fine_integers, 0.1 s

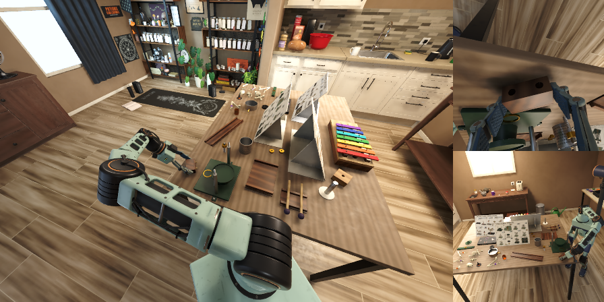R 578 68 826, -14 -56 -81, 97 -24 -1, 83. Base. Camera -6 101 1494, 64 -29 -71, -42 -91 0
57795,6767,82649,21053,16587,-6818,8323,0,0,0

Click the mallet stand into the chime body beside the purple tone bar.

57797,6746,82631,21028,16527,-6761,7378,-17,-8,1
